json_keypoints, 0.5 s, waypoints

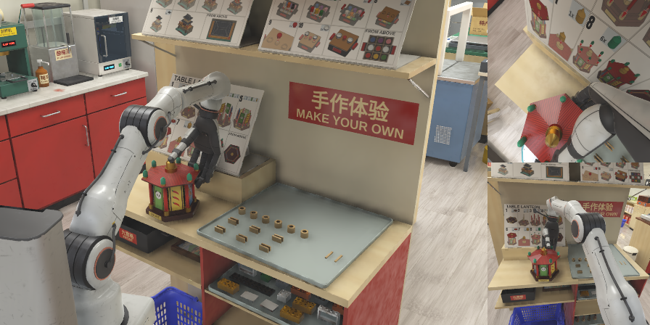R 658 -21 140, -69 35 -63, 64 -9 -76, 136, tips 22 -16 175, 30 147 178, 5 150 178, -17 150 173, -40 147 146. Base. Camera -814 -572 831, 90 21 -39, 22 -97 0
{"arm": {"points": [741.0, -62.4, 215.4, 607.4, -13.5, 198.9, 708.2, -28.2, 80.3], "thumb": [21.6, -15.7, 175.2], "index": [29.7, 146.7, 177.5], "middle": [5.5, 149.5, 177.9], "ring": [-17.3, 149.9, 173.1], "little": [-39.9, 147.4, 145.7]}, "base": [0.0, 0.0, 0.000]}

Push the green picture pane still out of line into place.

{"arm": {"points": [732.9, -58.1, 215.1, 599.3, -9.3, 198.5, 700.0, -24.0, 79.9], "thumb": [21.7, -15.8, 175.5], "index": [29.7, 149.2, 177.1], "middle": [5.5, 149.4, 177.9], "ring": [-17.3, 150.1, 173.1], "little": [-39.5, 146.8, 146.2]}, "base": [0.0, 0.1, 0.000]}
